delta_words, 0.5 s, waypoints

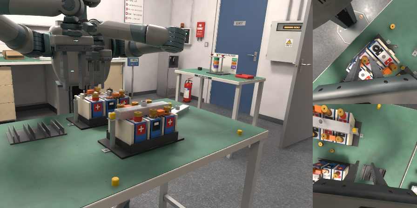R -271 175 825, 0 100 0, -73 0 -68, 44. L -261 232 1128, 1 100 0, 100 -1 8, 35. Base. Camera 378, 1 26 97, 100 -5 0

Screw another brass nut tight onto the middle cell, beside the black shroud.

R right 0 L away 1 ccw 74 B500500500
